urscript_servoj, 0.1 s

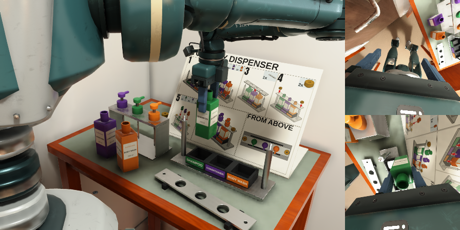R joints 58 79 -73 111 -101 77 -14, 379 -391 923, 2 0 -100, 72 -70 1, 46. L joints 167 9 -138 129 -20 49 -126, 279 73 1137, 0 0 -100, 0 -100 0, 110. Torso joints 456. Base. Camera -393 -184 1257, 90 -13 -42, -13 -99 1
servoj([1.0129, 1.3861, -1.2800, 1.9386, -1.7631, 1.3517, -0.2422]) # right
rq_move(149) # right
servoj([2.9124, 0.1552, -2.4058, 2.2501, -0.3567, 0.8531, -2.1922]) # left
rq_move(0) # left
set_torso([0.456])
set_base([0.000, 0.000, 0.0000])

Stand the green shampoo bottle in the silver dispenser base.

servoj([0.9700, 1.4345, -1.2998, 1.9568, -1.7734, 1.2916, -0.2451]) # right
rq_move(159) # right
servoj([2.9134, 0.1545, -2.4056, 2.2508, -0.3569, 0.8526, -2.1917]) # left
set_base([0.000, 0.000, -0.0001])
